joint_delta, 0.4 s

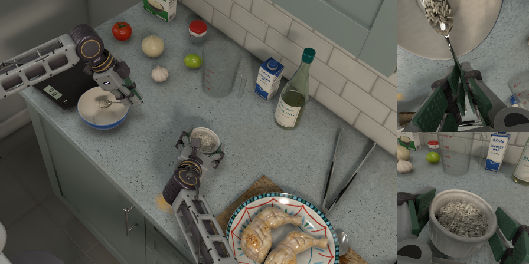R joints 61 10 -86 75 0 -40 -93, 723 168 63, 81 43 -41, 36 -90 -23, 89. L joints 41 59 -34 89 82 -76 -36, 655 390 115, 30 -35 -88, 78 62 2, 7. Torso joints 433. Camera 57 -357 1262, 46 38 -80, 70 -71 7

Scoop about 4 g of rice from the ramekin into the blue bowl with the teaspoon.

R498515482459391519500491 L348570600536675676378493
